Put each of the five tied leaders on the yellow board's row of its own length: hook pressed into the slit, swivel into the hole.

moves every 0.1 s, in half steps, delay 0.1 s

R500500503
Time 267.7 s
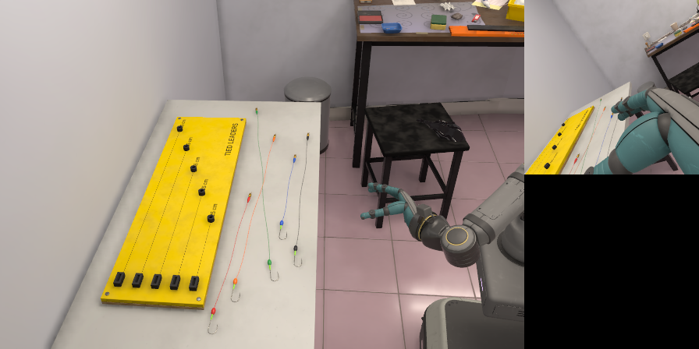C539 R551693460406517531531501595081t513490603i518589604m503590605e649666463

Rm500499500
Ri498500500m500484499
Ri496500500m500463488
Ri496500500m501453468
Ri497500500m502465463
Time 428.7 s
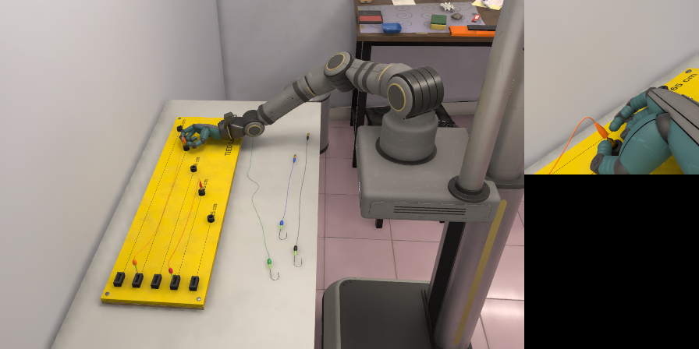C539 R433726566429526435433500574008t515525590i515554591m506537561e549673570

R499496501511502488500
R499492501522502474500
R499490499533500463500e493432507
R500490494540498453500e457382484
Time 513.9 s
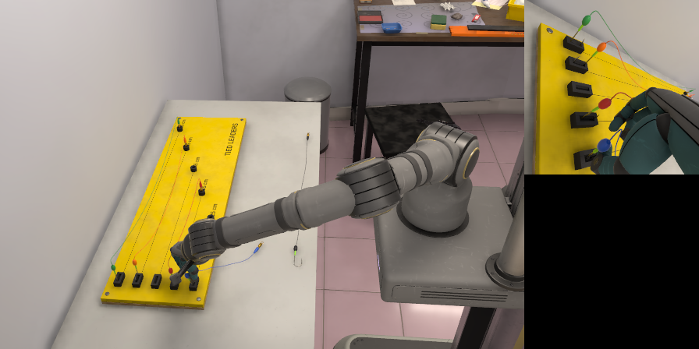C539 R450724438503600502438500579008t515525590i515554591m505537562e538642412

hold
Rt501500500
hold
hold
hold
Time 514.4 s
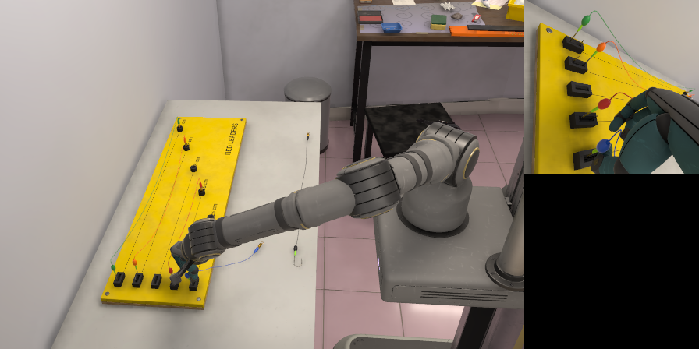C539 R451724438503600502438500579008t514525590i515554591m505537562e538642412

hold
R504498504
R507498507
R516498507
R521496507
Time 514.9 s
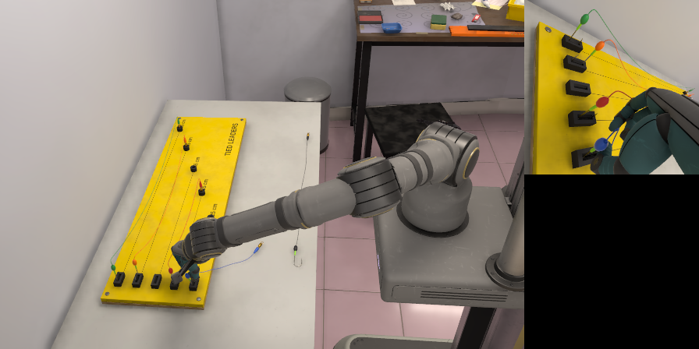C539 R451723439502600502438500579008t515525590i515554591m505537562e538642411

R527494504
R527494504
R518496501
hold
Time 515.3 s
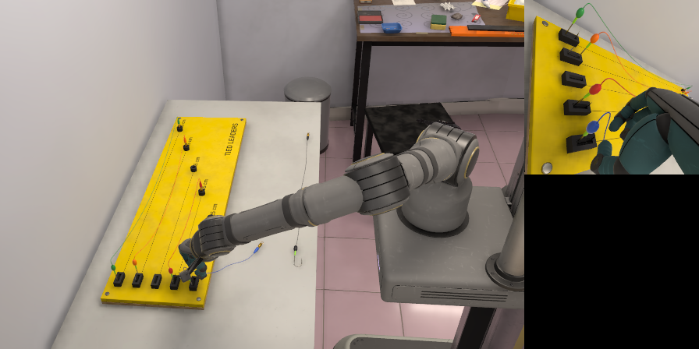C539 R455723439502600502438500579008t515525590i515554591m505537562e541639410

hold
hold
R500490503
R500480503
R503464503500492500500
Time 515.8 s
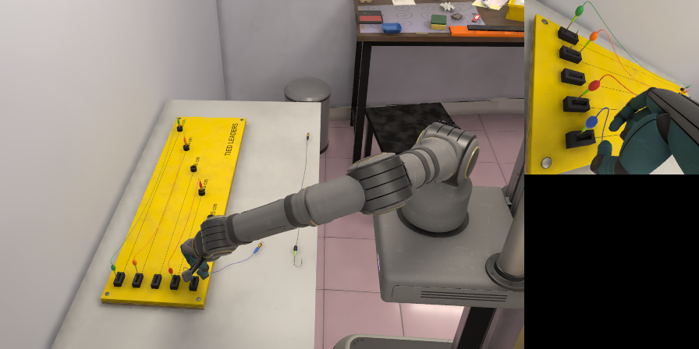C539 R456722439502600502438500579008t515525590i515554591m505537562e542638409

R504454501501482499500
R508444500504460499500
R513440498506442500500
R513450496507426501500
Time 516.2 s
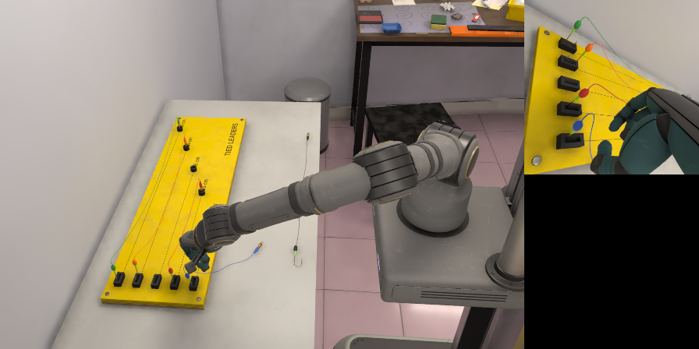C539 R457715439503600503431499572008t515525590i515554591m505537562e544632411

R511466491508420500500
R507482490508418500500
R504494487508418500500
R503500486507418501500
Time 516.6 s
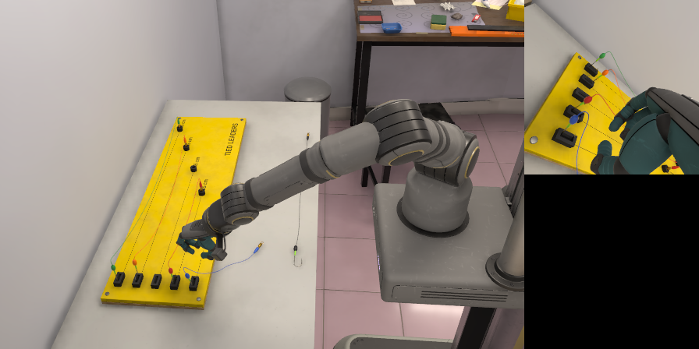C539 R459709438500600509406497535008t515525590i515554591m505537562e548618419

R502502483507418501500
R502500483507418501500
R502500483506416500500
R501498484506416500500
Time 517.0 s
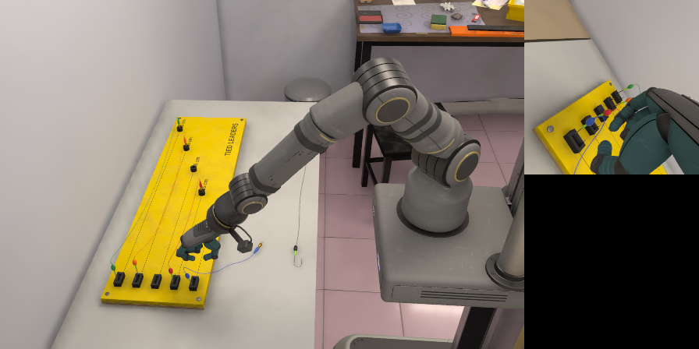C539 R459710435495599513401497487008t515525590i515554591m505537562e544610437

R500498486506416500500
R494504489506416500500
R486512492504418501500
R476520499503428503500
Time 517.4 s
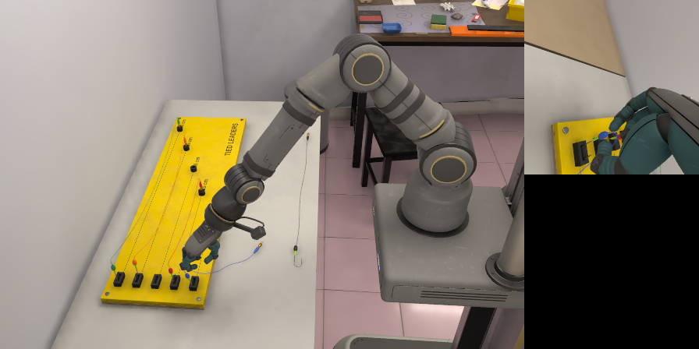C539 R460711432489598514419500441008t515525590i515554591m505537562e539612463

R470524505501440501500
R468524508500462500500
R469520509499480501500
R475516506499492501500
